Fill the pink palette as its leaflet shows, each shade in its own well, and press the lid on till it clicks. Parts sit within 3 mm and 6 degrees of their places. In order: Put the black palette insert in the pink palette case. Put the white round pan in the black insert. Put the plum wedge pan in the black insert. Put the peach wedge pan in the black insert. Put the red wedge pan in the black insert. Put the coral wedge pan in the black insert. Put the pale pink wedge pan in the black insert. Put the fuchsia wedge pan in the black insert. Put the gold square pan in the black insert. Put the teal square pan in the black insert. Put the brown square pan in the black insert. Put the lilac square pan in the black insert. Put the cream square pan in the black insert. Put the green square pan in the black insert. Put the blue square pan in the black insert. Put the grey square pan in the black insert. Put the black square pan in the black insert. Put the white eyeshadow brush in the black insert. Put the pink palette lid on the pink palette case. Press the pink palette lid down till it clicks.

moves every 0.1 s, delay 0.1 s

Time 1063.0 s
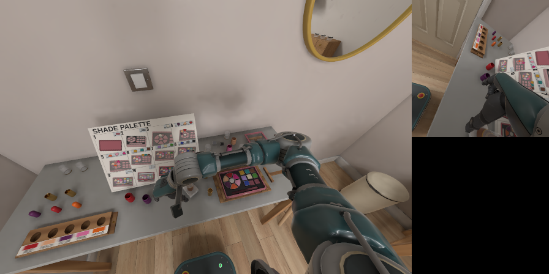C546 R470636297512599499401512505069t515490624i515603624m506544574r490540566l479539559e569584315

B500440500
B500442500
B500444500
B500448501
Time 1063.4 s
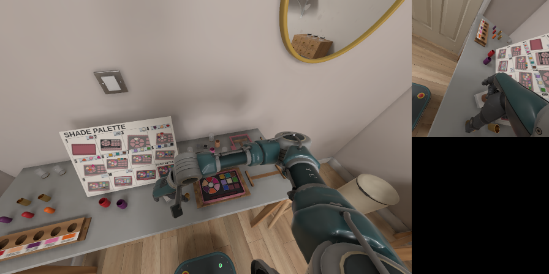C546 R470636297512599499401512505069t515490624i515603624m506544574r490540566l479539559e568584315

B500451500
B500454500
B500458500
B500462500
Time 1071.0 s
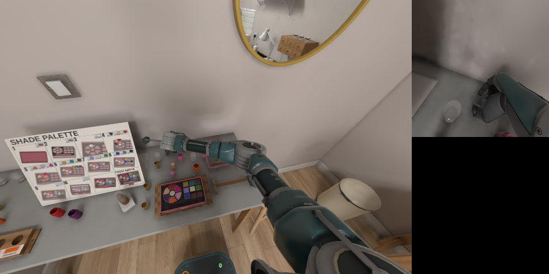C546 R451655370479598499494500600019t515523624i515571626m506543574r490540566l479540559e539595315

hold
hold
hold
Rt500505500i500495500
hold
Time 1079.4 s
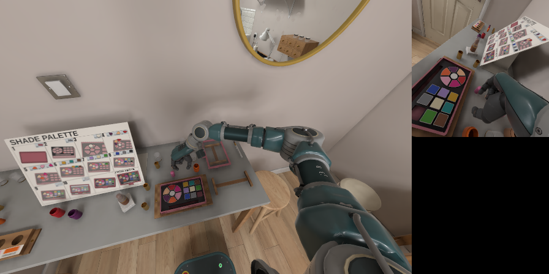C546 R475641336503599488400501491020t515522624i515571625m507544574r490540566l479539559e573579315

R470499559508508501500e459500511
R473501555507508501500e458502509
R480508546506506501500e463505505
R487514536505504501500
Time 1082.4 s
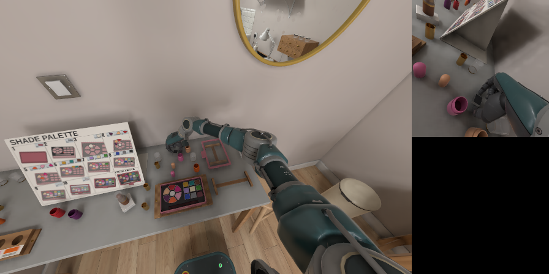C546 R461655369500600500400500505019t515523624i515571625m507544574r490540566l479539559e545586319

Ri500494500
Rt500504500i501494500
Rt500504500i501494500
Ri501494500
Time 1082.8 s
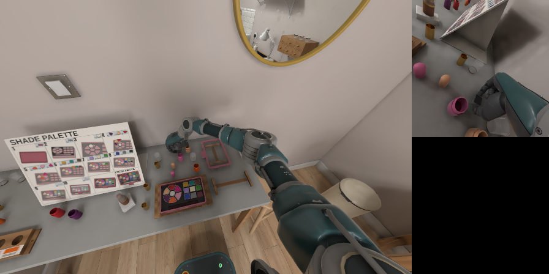C546 R461655368500600500400500505011t515528624i515564626m507544574r490540566l479539559e545586319

Rt500502499i500497499m500500499
Rm500500498r500500498l500501499
Rm500500497l500501498
Rr500500497
hold
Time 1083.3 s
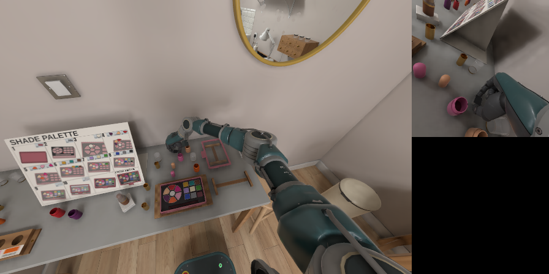C546 R461655368500600500400500505010t515528624i515563625m507544572r490540564l478540558e545586318

hold
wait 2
R500485498
R500469497500499499500
R504460492501495500500
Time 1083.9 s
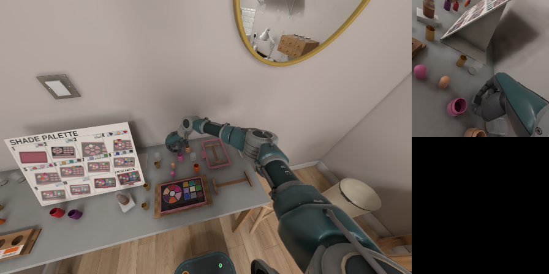C546 R461651368500600500400500505010t515528624i515563625m507544571r490540563l478540557e546586319

R509463482500489500500
R517474471500481500500e522490501
R522485463500473499500e522495498
R525496457500466499500e517501497
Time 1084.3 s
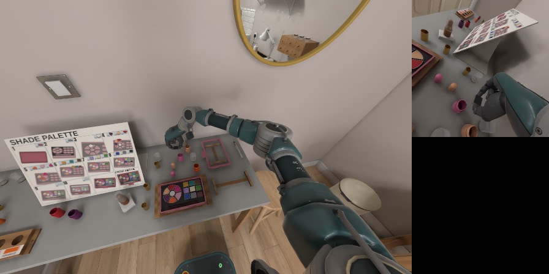C546 R467638358500600501402501481010t515528624i515563625m507544571r490540563l478540557e556579320

R525499456500461500500e512504497
R524501457499459500500e507502498
R523501458499458499500
R523500459500458499500
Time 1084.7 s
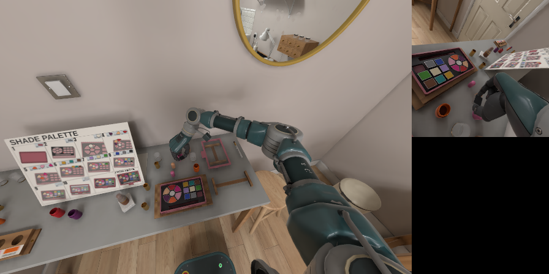C546 R476638344500600501422501438010t515528624i515563625m507544571r490540563l478540557e561580319

R523501458500457499500
R524501458500458499500
R525501457499459499500e502498500
R525502457499462499500e503498500
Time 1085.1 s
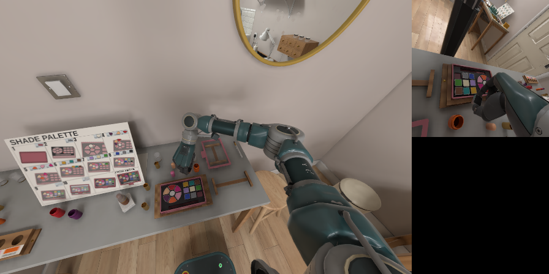C546 R486638327500600502469502405010t515528624i515563625m507544571r490540563l478540557e562580318

R524504459499465500500e505499499
R521509463499472500500
R518514469499479499500
R511519479500487499500
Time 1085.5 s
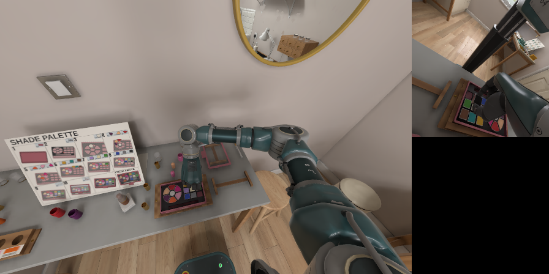C546 R495640312499600501513501401010t515528624i515563625m507544571r490540563l478540557e565580318

R505520489500493499500
R501514495
hold
hold
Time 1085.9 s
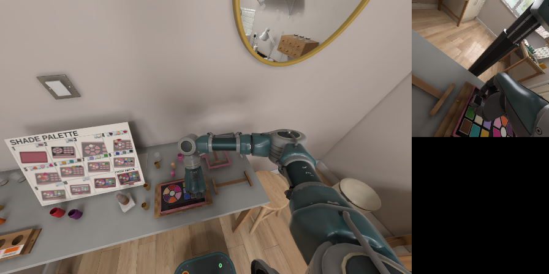C546 R497646308500600500522501403010t515528624i515563625m507544571r490540563l478540557e565583316

hold
R499500499
R498503499
R497505498500499500500
R498505498
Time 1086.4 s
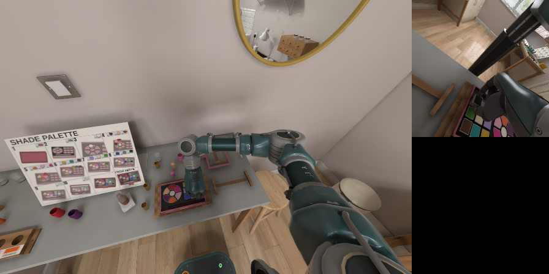C546 R497648308500600500523500403010t515528624i515563625m507544571r490540563l478540557e564584316

R499503499
hold
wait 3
R499499500500501500500
hold
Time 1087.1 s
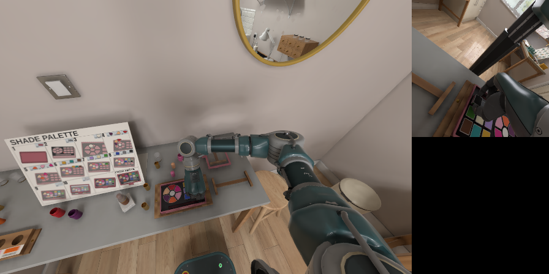C546 R497648308500600500523500403010t515528624i515563625m507544571r490540563l478540557e564584316

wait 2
Rt500501500i500499500
Rt500499500i500499500
Ri500501500
Rt500498500i500502500
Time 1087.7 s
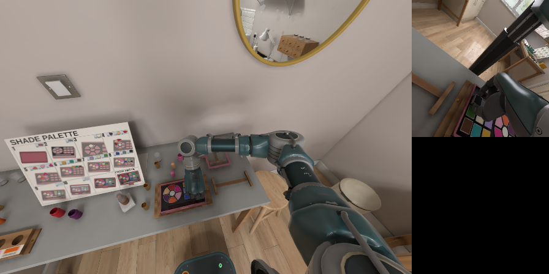C546 R497648308499600500522500402011t515527624i515563626m507544571r490540563l478540557e564584316

Rt500498500i500503500
Rt500498500i500503500
Rt500499500i500504500m500500501r500500502l500500501
Rm500500502
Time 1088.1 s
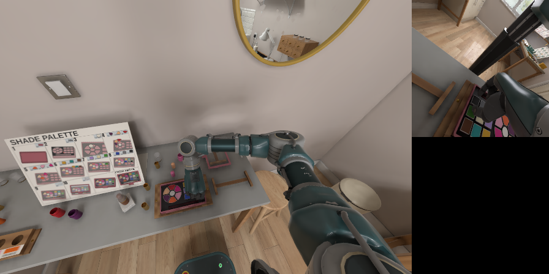C546 R497648308499600500522500402015t515525624i516566626m507544571r490540563l478540558e564584316

R500499499
R500496499m500500502r500500502l500500501
R499494499
R499492499
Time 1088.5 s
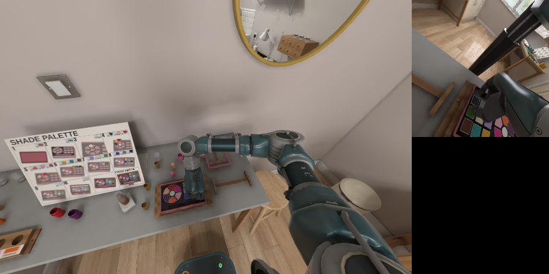C546 R497647308499600500522500402016t515525624i516568626m507544574r491540565l478540559e565584316

R499493499
Rl501499501
hold
hold
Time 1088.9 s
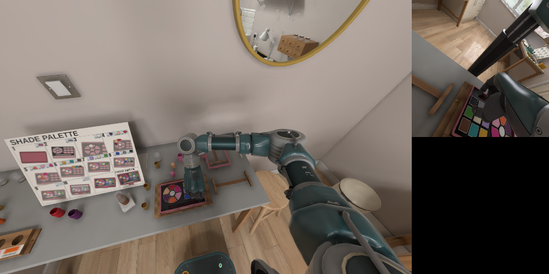C546 R497645308499600500522500402016t515525624i516569626m507543574r491540566l479539560e565583317

Rt500499500i499502500
Rt500492502i499511502
Rt500478502i499523501
Rt500471500i500531498
Rt500472497i501525496
Rt500482497i501515497
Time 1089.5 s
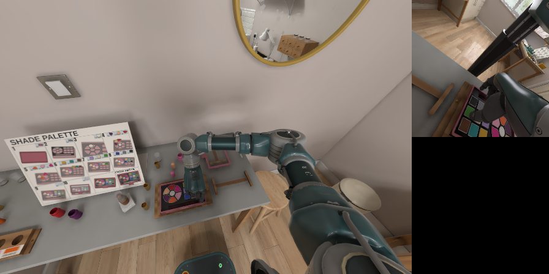C546 R497645308499600500522500402046t515506626i514591627m507544574r491540566l479539560e565583317

hold
hold
hold
R505492506500503500500t500509501i500495501
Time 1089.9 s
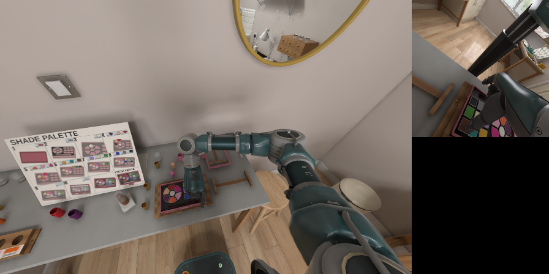C546 R497645308499600500522500402072t515488623i515606624m507544574r491540566l479539560e565583317

R512485515500508500500t500511501i500489501
R520486526501514500500t500513501i500489501
R526492534500519500500t500510498i499487496e528489493
R531496541500525500500t500511491i500486487e531490490
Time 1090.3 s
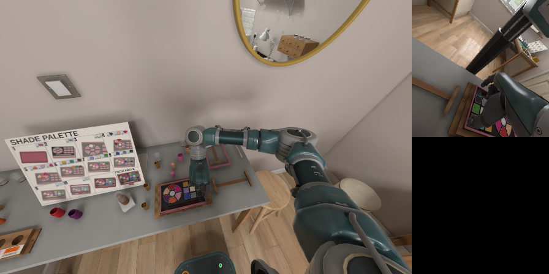C546 R503641316500600500509501400053t515501624i515594625m507544574r491540566l479539560e570581316

R533498544500529500500t501513483i501486483e529492489
R533499545500531500500i502490487
R533500544500533500500t501509490i502490494
R532499544501534500500t501511496i501490499
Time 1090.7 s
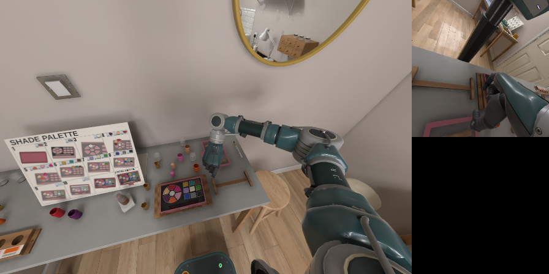C546 R518641336500600500462500407028t516516608i517575608m507544574r491540566l479539560e584577310

R533499543501534500500t501511499i501489500
R533499543500534500500t501510499i500495500
R533500544500533500500i500496500e510496494
R533499545501532500500t500503500i500499500e506495497
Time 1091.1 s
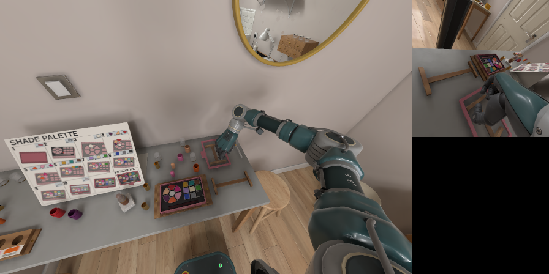C546 R530641352500600500427500431012t517527606i517566608m507544574r491540566l479539560e589577307

R533499545501530500500t499493500i501497499m500500499r500500499l500501499
R531502542501526500500t499497500i500499500m499500500r499500500
R528508537500521500500t500501500
R521517529501515500500t501503500i500499500m500500499r500500499
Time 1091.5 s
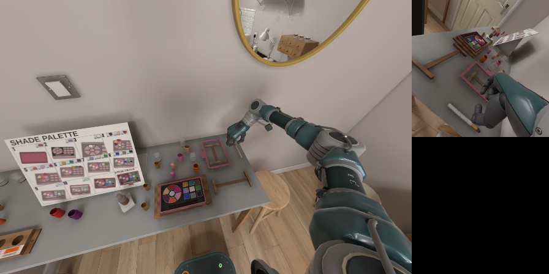C546 R545642372500600500405500468013t517526606i518564608m506543574r490540566l479540559e588576307

R514525519501509499500i500499500m500500501r500500501l500499501
R506527508501504499500r500500501
R500523502t500502499i500499499m500500499r500500499l500500499
R498514499t500502500i500501500m500501500r500500499l501500500
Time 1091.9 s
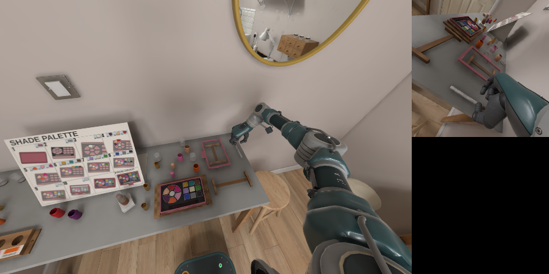C546 R549651377500600500403500477010t518528606i518563608m506543574r490540566l479539560e584580309

Rt500501500i500499500m500500499l500500499
Rt500501500i500501500m500500501r500500501l500500501
Rt500501500
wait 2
R499498498
hold
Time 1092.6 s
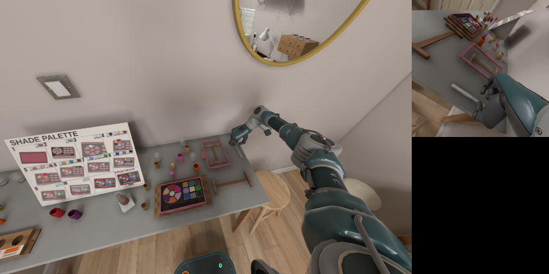C546 R549654377500600501403500477009t518530606i518564607m506544574r490540566l478539560e582582309

hold
hold
R499500498
R499502499
R499505499
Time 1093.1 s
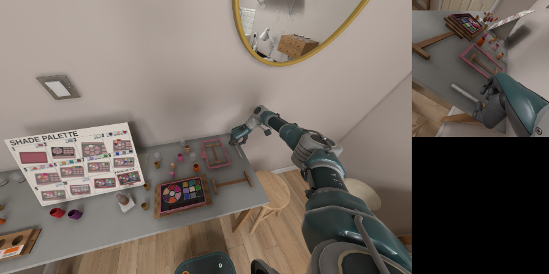C546 R549654377500600501403500476009t518530606i518564607m506544574r490540566l478539560e582582309

R500505499
R500505499
R500505499499501500500
R499506499
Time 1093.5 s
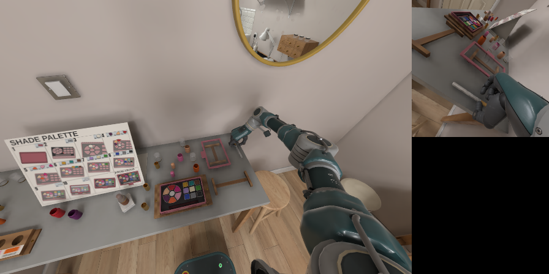C546 R549656377500600500403500477009t518530606i518564607m506544574r490540566l478539560e581583310

R499505499
R499505498
R500505498
R499505498
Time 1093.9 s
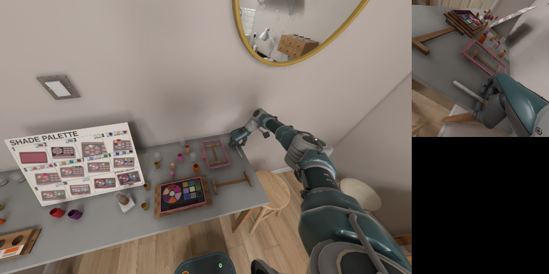C546 R549659377500600499403500477009t518530606i518564607m506544574r490540566l478539560e578584310

R499504499
R499503499
R499499498i500500501
hold
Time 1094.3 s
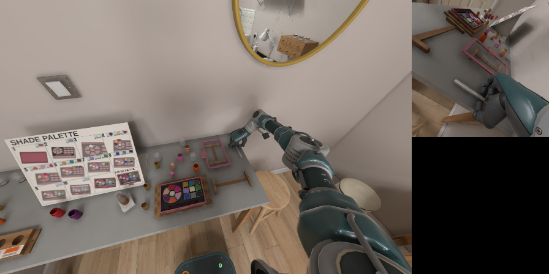C546 R549660378500600499403500477008t518530606i518564607m506544574r490540566l478539560e577585311

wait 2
Ri499500501
hold
Rt500504500i500497501
Rt500505500i501495500
hold
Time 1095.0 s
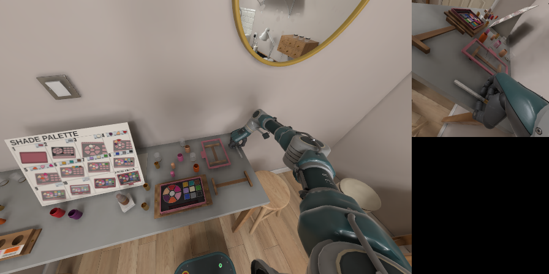C546 R549660377500600499403500477007t518531606i518563608m506544574r490540566l478539560e577585311

Ri501495500
Ri500496500
Rt500501500i500496500
Rt500499500i499500500
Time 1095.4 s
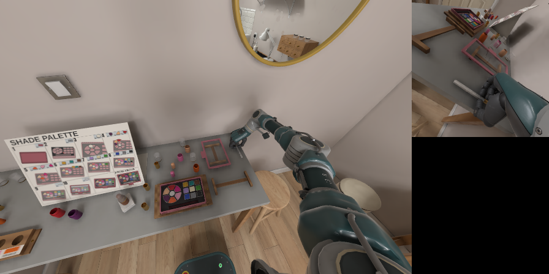C546 R549660377500600499403500477000t518535606i519557608m506544574r490540566l478539560e577585311

Rt500500499i500499499m500500499r500500499l501500499
Rt500502498i500498498m500500497r500500497l501500497
R499500499
Rt500503499i500496499m500500497r500500497l501500497
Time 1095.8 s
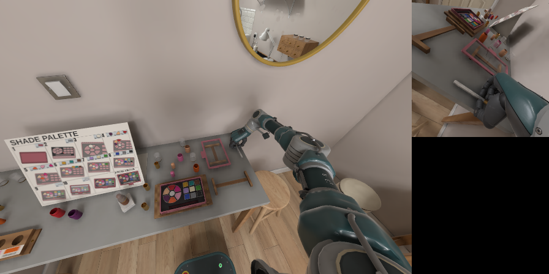C546 R549660377500600499403500477000t518535606i519556607m506544573r490540565l479539559e577585311

Ri500497500m500500497r500500497l500500497
R499500498m500500497r500500497
Rm500500497r500500497l500500498
R500500498t500503499i500497499m500500497r500501497l500501498
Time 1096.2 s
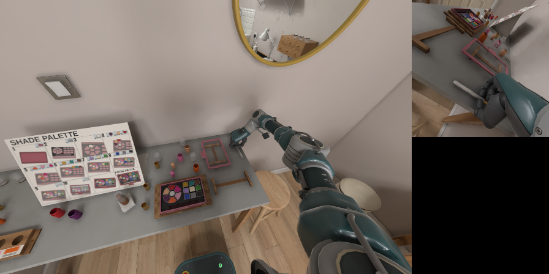C546 R549660378500600499403500477000t517535606i519555607m506544569r490540561l479539555e577585311

Rm500500497
hold
Rm500501498r500501499l500501499
hold
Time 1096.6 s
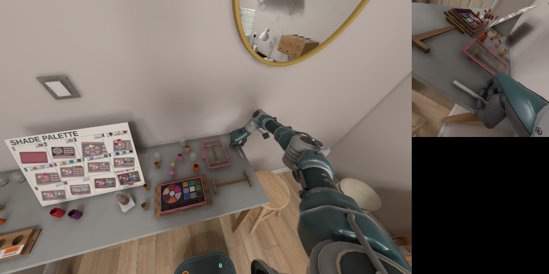C546 R549660378500600499403500477000t517536606i519555607m506544565r490541558l478541553e577585311

hold
Rt501504499r499501499
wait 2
R499484497
R497469495501501500500
R490462486501505500500
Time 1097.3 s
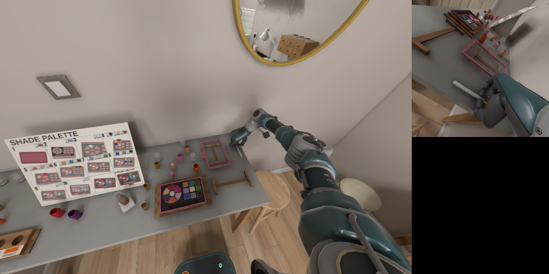C546 R549654377500600500403500478000t518536606i519555608m506545564r490542557l478541552e582582309

R482468476500509499500
R475475467500514499500
R469482461500518499500e537487473
R465489455500522499500e533486474
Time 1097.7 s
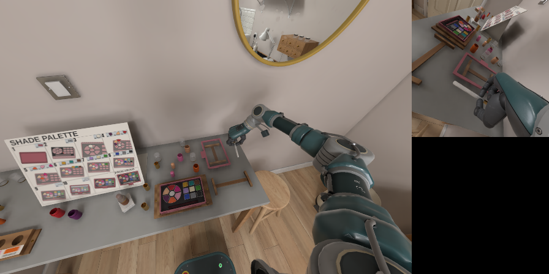C546 R541645368502600501400502492000t518536606i519555608m506545564r490542557l478541552e594579302

R463494453500525499500
R463497453500527500500
R465499456500526500500
R467499459501525500500
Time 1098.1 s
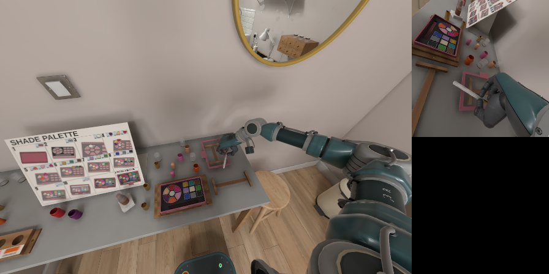C546 R527643351504600501404504527000t518536606i519555608m506545564r490542557l478541552e606573293

R468500461501525499500e502510494
R467501459501526499500e496527494
R467501458501528499500i501496498e489535498
R464500455502530499500e478539506
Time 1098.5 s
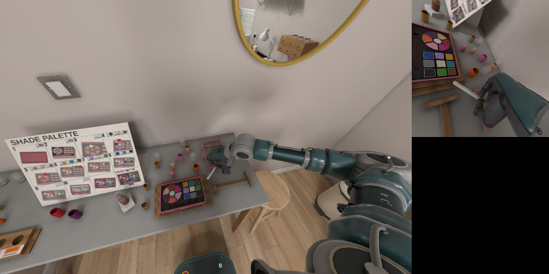C546 R514643334506600501419505559000t518536606i519555608m506545564r490542557l478541552e607578290

R461500453503532498500e463546514
R459501451503531498500e448553517
R459501451503529498500e437555516
R463504455503524498500e434550510
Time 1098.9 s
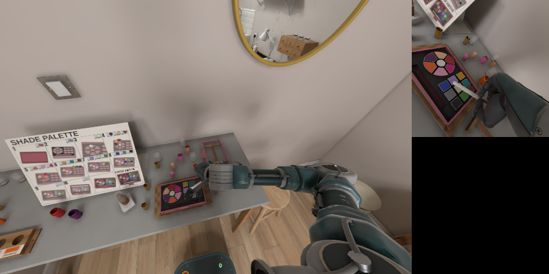C546 R499643316508600501451503587000t518536606i519555608m506545564r490542557l478541552e593596294

R468506460502519498500e438542503
R476510469501514498500e452531497
R482513477501509499500
R490511487501505499500
